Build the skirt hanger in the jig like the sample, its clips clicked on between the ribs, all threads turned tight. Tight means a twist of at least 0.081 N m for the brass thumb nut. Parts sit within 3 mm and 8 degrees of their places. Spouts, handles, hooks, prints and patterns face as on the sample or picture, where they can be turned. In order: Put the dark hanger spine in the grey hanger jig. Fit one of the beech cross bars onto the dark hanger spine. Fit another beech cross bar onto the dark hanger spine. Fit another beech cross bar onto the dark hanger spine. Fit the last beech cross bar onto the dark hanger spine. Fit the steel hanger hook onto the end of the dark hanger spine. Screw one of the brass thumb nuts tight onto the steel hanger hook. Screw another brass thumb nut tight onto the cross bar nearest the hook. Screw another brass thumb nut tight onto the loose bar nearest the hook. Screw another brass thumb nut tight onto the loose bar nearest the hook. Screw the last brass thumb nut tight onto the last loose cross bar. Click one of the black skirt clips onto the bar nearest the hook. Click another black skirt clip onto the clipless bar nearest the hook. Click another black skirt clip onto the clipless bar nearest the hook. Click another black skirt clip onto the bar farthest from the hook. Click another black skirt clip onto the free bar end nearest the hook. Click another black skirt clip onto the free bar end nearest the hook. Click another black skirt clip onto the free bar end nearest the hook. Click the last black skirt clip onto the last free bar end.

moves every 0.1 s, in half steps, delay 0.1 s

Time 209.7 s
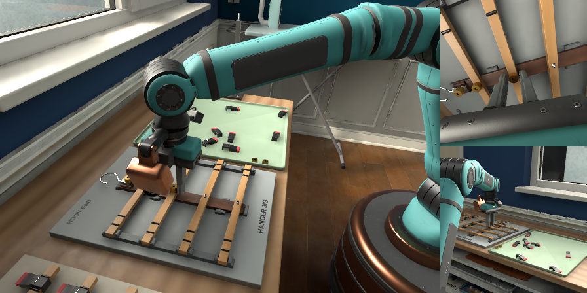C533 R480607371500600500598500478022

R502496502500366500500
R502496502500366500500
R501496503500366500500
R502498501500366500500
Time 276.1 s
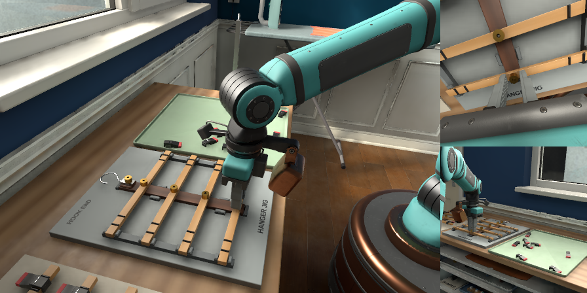C533 R514607362500600500522500597023

hold
hold
hold
hold
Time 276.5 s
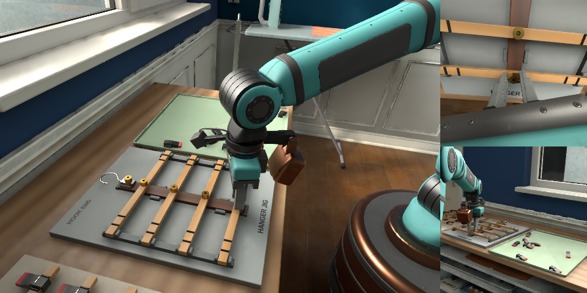C533 R514607362500600500494500600023

R502496502500500500488
hold
hold
hold
R502496500500526500496
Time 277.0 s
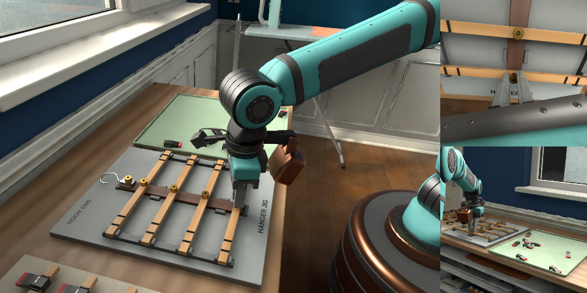C533 R514607362500600500494500600014

R502496500500570500500
R502496502500608500500
R502496502500626500500
R502496501500632500500
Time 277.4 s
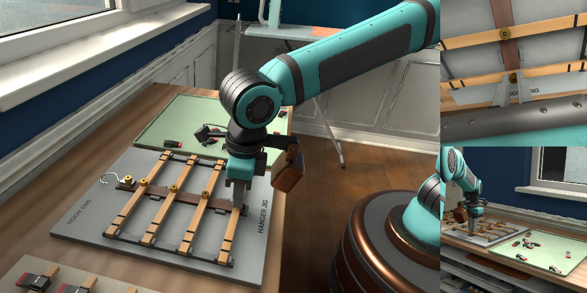C533 R514607362500600500528500596013

R503496501500634500500
R503496500500634500500
R502496501499634502500
R502496501499632502500
